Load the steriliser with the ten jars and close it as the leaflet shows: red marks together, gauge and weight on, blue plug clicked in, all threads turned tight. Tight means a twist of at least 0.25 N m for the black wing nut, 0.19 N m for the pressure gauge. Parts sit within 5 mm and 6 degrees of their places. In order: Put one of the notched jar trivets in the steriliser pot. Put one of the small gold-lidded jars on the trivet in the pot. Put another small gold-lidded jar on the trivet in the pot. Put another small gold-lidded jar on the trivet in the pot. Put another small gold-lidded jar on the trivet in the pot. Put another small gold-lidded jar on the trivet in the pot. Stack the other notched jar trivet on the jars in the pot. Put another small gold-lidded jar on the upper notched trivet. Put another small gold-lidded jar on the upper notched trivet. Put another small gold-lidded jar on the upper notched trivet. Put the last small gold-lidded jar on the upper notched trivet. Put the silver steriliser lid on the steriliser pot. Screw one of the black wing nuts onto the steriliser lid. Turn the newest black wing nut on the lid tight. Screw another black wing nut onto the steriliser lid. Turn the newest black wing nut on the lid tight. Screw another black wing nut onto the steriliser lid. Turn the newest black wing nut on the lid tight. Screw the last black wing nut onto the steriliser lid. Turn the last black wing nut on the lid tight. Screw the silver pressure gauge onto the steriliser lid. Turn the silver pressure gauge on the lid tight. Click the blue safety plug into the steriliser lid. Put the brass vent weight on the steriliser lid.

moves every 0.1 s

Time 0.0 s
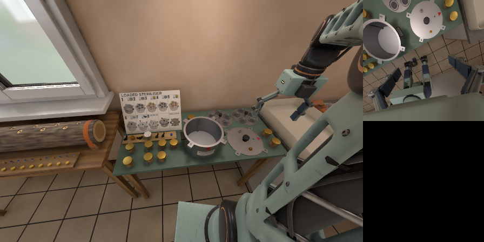C545 R587581338500600500599500490138e538498266

hold
B500499501
B501496504
B503491509
B505486514
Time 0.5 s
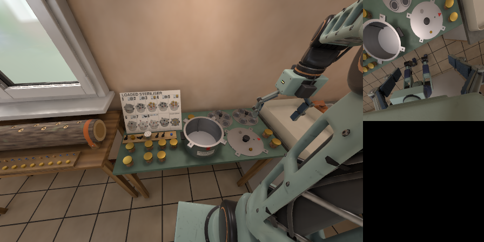C545 R587581338500600500599500490138e538498266

B506482518
B507479521
B508476525
B509472528
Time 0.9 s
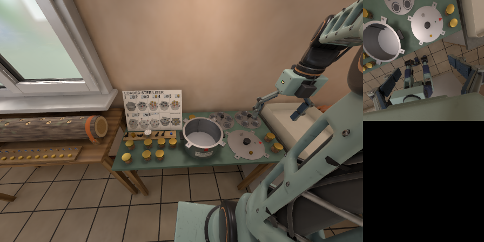C545 R587581338500600500599500490138e538498266

B510470530
B511468533
B512465535
B513463537
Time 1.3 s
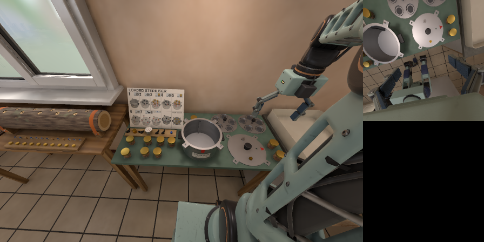C545 R587581338500600500599500490138e538498266

B513464537
B513464538
B512463538
B512464537
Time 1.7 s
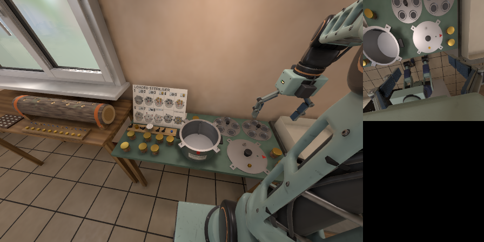C545 R587581338500600500599500490138e538498266

B512466535
B512467533
B511469531
B509472529
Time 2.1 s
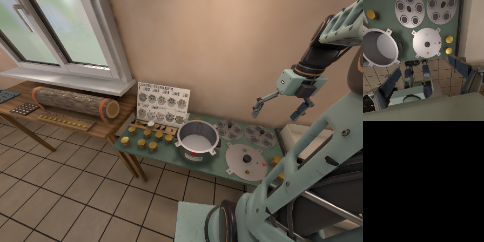C545 R587581338500600500599500490138e538498266

B508475525
B507478522
B506482518
B504487514
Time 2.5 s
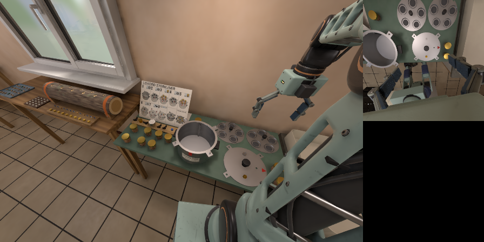C545 R587581338500600500599500490138e537498266

B503491510
B502495505
hold
hold
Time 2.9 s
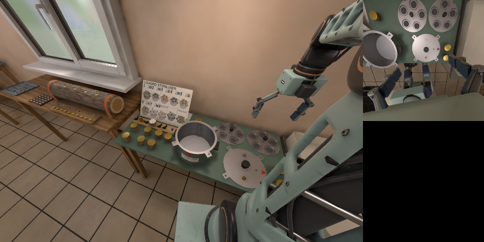C545 R587581338500600500599500490138e538498266

hold
R500507508
R500515517500500500460
R500523528500500500460
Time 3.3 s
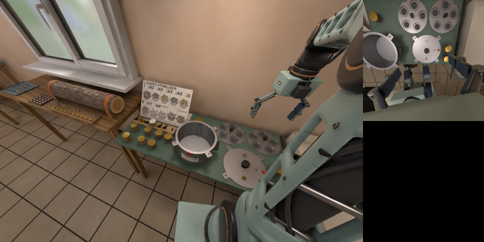C545 R587584341500600500599500490137e538498270

R501529534500500500460
R500533538500500500460
R501533539501500500460
R500533539501501500460
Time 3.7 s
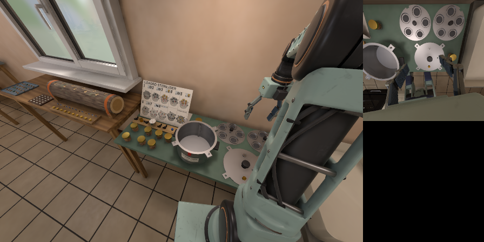C545 R587597357500600499599500490089e541504287

R500534539501501500461
R501534540
R501533539
R501534538
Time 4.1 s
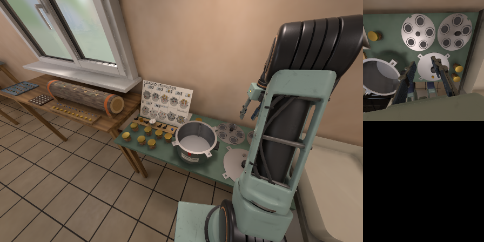C545 R587612374499600499599500489050e544514304

R501536537
R501539533
R500542530
R501544524
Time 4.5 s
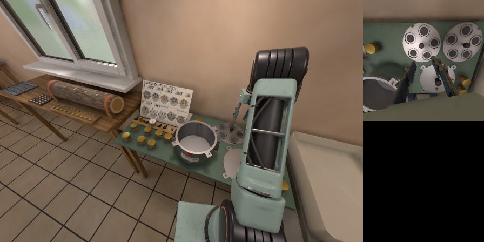C545 R587629389499600499599500489050e548527319

R501547519
R500547513
R500543507
R501531503
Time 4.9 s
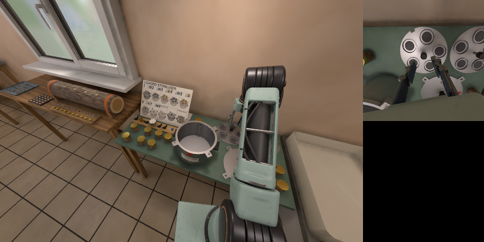C545 R587650395500600499599500489050e550539327

R501519501
R500509500
hold
hold
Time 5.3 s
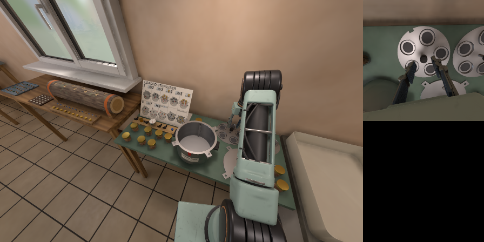C545 R587655395500600500599500489050e551541329

hold
hold
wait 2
R501506501
R502512501
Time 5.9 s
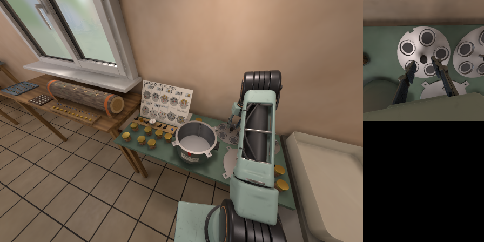C545 R588656396500600500599500489050e551542329

R502517501
R501517501
R500514500
R499509500
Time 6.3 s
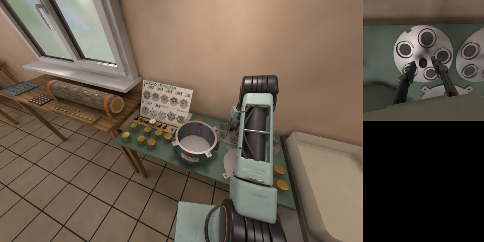C545 R588663396500600500599500489050e552546331

R500504500
hold
R500500500
R499500500500501500465
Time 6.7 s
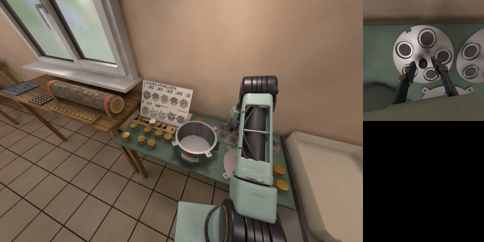C545 R588664396500600500599500489050e552546331

hold
R500500500
hold
hold
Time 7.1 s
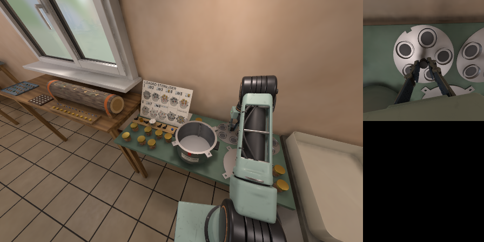C545 R588664396500600500599500488025e552546331

hold
hold
hold
hold
hold
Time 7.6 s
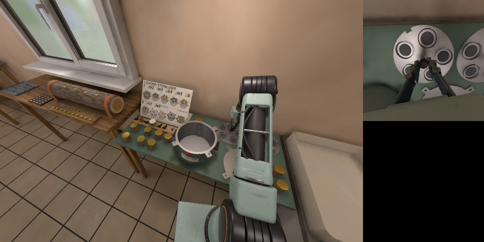C545 R588664396500600500599500488025e552546331

R500489500
R500477500
R500461501e492481491
R500451500
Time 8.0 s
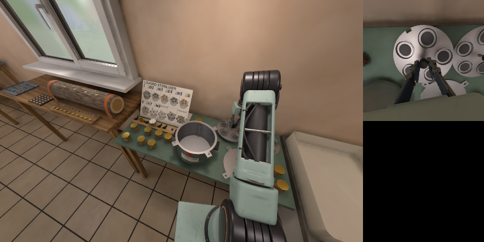C545 R588652396500600500599500488025e550542329

R499446500
R498446498
R491449496500501500500
R483452492500503500500
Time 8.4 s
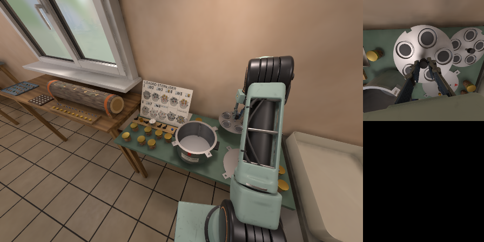C545 R585629394500600500599500487025e547531322

R472459487500505500500
R465467482499506500500
R459478480499507500500
R455487478500508500500
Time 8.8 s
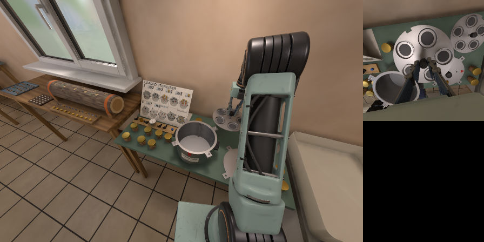C545 R569617387500600501597500477025e538518312

R453493477499508500500
R453495477499508501500
R453497477499508501500
R452497477499508501500
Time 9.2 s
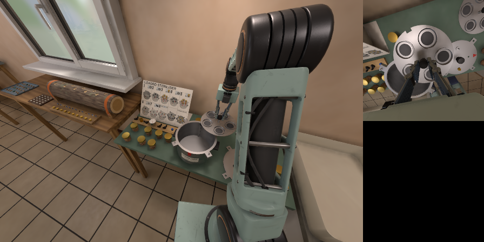C545 R548616376500600500594500465025e529510300

R452496477500508500500
R453497477500508500500
R453497477499508501500
R454499477499508501500
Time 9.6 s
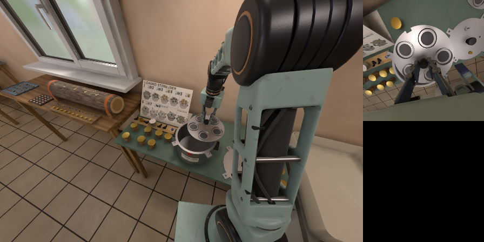C545 R528615366501600500588500453025e523504289

R461509481499507501500
R470520485500505501500
R483523492
R495517497
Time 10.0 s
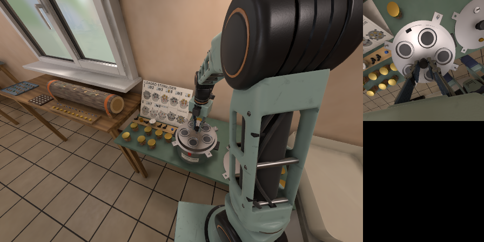C545 R517623361500600500585500448025e519504287

R500508500
hold
hold
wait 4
R500503500500501500500e495502502
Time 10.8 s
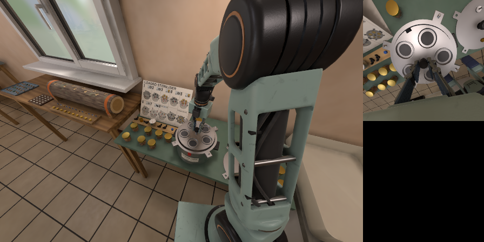C545 R517624361500600500585500448025e519504288

R501507500
R501510500
R501512501
R500514500
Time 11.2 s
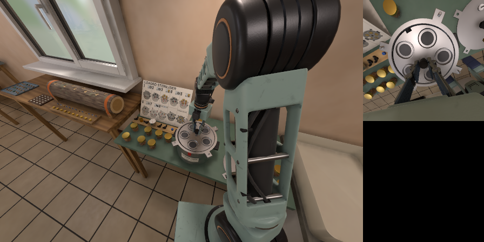C545 R517629361500600500585500447025e517506291

R499516500
R500522500
R500529500
R500533500
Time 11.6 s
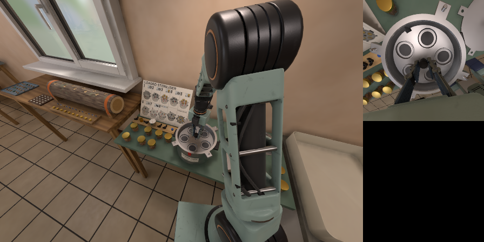C545 R517639361500600500585500447025e515509296

R500534500
R500534500
R500533500
R500527500
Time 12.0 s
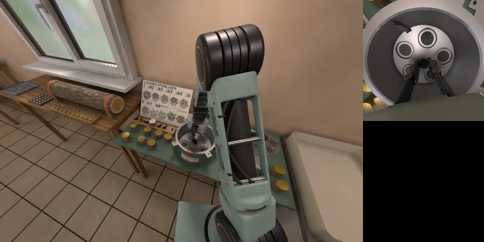C545 R517655361500600500585500447025e513516306

R500519499
R499512499
R500508500
R500503500
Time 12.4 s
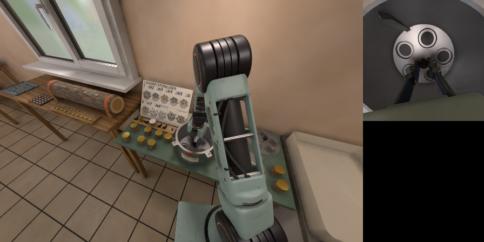C545 R517662361500600500585500447025e513520310

R500500500
hold
hold
R500501500500500500517
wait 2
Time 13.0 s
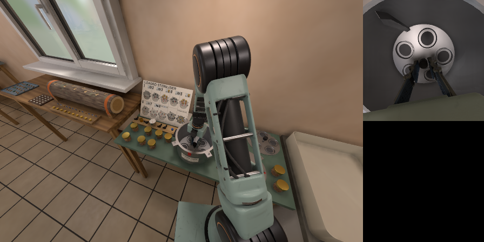C545 R517662361500600500585500447034e513520311

hold
hold
hold
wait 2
R500490500
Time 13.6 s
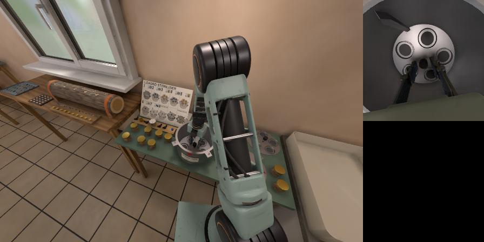C545 R517662361500600500585500447042e513520311

R500478500
R501465502
R501456505
R503453513500499500500
